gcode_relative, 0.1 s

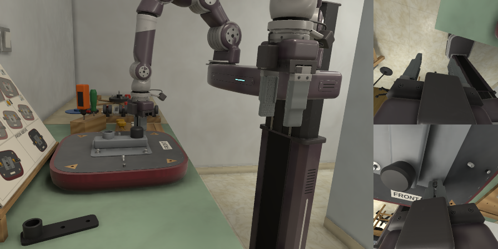R 392 -172 884, 0 0 -100, 37 -93 0, 10. L 298 407 1069, 0 0 -100, -14 -99 0, 68. Base. Camera 641 777 1156, -40 -89 -23, -91 40 4

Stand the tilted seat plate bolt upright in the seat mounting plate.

T1 G91 G1 X0.0 Y0.1 Z-1.1 A0.0 B0.0 C0.0 S7.9
